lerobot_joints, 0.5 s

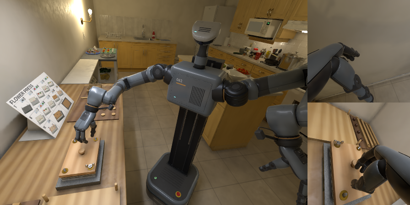R joints 15 60 -14 117 48 -70 29, 578 -309 994, 1 1 -100, 99 15 1, 28, tips 17 25 123, 26 69 124, 6 69 125, -13 40 67. L joints 61 136 -60 130 -97 72 -99, 379 442 1116, -1 0 -100, -50 -86 1, 96, tips 17 13 122, 29 -106 123, 6 -107 125, -18 -107 121. Torso joints 694. Camera 839 223 1548, -72 -45 -53, -57 82 8
{"right_j1.pos": 14.5, "right_j2.pos": 60.3, "right_j3.pos": -14.5, "right_j4.pos": 117.4, "right_j5.pos": 47.6, "right_j6.pos": -70.0, "right_j7.pos": 28.8, "right_grip.pos": 29, "right_thumb_x.pos": 16.9, "right_thumb_y.pos": 24.6, "right_thumb_z.pos": 123.1, "right_index_x.pos": 25.5, "right_index_y.pos": 69.0, "right_index_z.pos": 124.4, "right_middle_x.pos": 5.6, "right_middle_y.pos": 68.8, "right_middle_z.pos": 124.6, "right_ring_x.pos": -13.1, "right_ring_y.pos": 40.2, "right_ring_z.pos": 66.5, "left_j1.pos": 60.8, "left_j2.pos": 135.8, "left_j3.pos": -60.3, "left_j4.pos": 130.1, "left_j5.pos": -97.1, "left_j6.pos": 71.6, "left_j7.pos": -98.9, "left_grip.pos": 100, "left_thumb_x.pos": 16.9, "left_thumb_y.pos": 12.6, "left_thumb_z.pos": 122.0, "left_index_x.pos": 29.1, "left_index_y.pos": -106.0, "left_index_z.pos": 123.5, "left_middle_x.pos": 5.6, "left_middle_y.pos": -106.9, "left_middle_z.pos": 124.6, "left_ring_x.pos": -18.0, "left_ring_y.pos": -107.0, "left_ring_z.pos": 121.0, "t1.pos": 693.6}

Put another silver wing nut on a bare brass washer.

{"right_j1.pos": -13.7, "right_j2.pos": 63.9, "right_j3.pos": 8.3, "right_j4.pos": 124.7, "right_j5.pos": 46.2, "right_j6.pos": -67.3, "right_j7.pos": 33.2, "right_grip.pos": 29, "right_thumb_x.pos": 17.0, "right_thumb_y.pos": 24.6, "right_thumb_z.pos": 123.1, "right_index_x.pos": 26.0, "right_index_y.pos": 69.5, "right_index_z.pos": 124.7, "right_middle_x.pos": 5.6, "right_middle_y.pos": 69.3, "right_middle_z.pos": 124.3, "right_ring_x.pos": -13.2, "right_ring_y.pos": 40.2, "right_ring_z.pos": 66.6, "left_j1.pos": 60.8, "left_j2.pos": 135.8, "left_j3.pos": -60.3, "left_j4.pos": 130.1, "left_j5.pos": -97.2, "left_j6.pos": 71.5, "left_j7.pos": -98.9, "left_grip.pos": 100, "left_thumb_x.pos": 16.8, "left_thumb_y.pos": 12.6, "left_thumb_z.pos": 122.0, "left_index_x.pos": 29.1, "left_index_y.pos": -106.0, "left_index_z.pos": 123.5, "left_middle_x.pos": 5.6, "left_middle_y.pos": -106.9, "left_middle_z.pos": 124.6, "left_ring_x.pos": -18.0, "left_ring_y.pos": -107.0, "left_ring_z.pos": 121.0, "t1.pos": 693.6}
